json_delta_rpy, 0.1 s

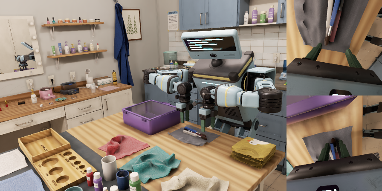R 381 -58 66, 1 0 -100, -100 3 -1, 31. L 380 113 65, 2 0 -100, -100 2 -2, 77. Base. Camera 1397 817 619, -60 -75 -27, -77 64 -7

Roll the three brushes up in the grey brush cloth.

{"right": {"position": {"x": -11.8, "y": -0.1, "z": -7.8}}, "left": {"position": {"x": -10.6, "y": 1.0, "z": -7.6}, "grip": 0.67}}
